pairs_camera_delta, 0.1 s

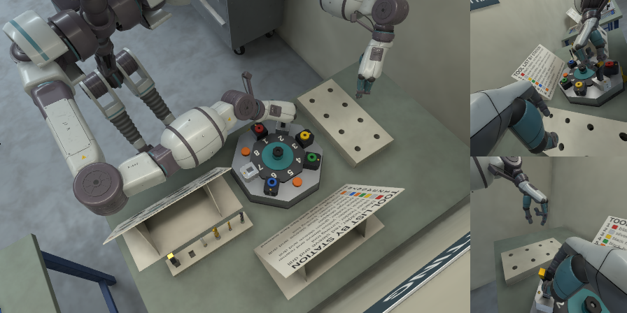R 173 -151 1175, 22 0 97, 96 19 -22, 1, tips 22 43 153, 24 74 154, 9 55 79. L 430 -238 1142, 7 47 88, 25 -86 44, 24, tips 22 -27 153, 22 -89 155, 8 -54 92. Base. Camera 1164, -7 -46 -89

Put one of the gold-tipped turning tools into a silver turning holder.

R: position x=-1 y=+0 z=+1 rotation rx=+0.0 ry=+0.2 rz=+0.4 grip=-1 thumb thumb_x=+2 thumb_y=+10 thumb_z=-3 index index_x=+2 index_y=-10 index_z=-4 middle middle_x=+0 middle_y=+0 middle_z=+0 | L: position x=+0 y=+0 z=+0 thumb thumb_x=+0 thumb_y=+0 thumb_z=+0 index index_x=+0 index_y=+0 index_z=+0 middle middle_x=+0 middle_y=+0 middle_z=+0 | base forward=+0 left=+0 turn_left=+0.0
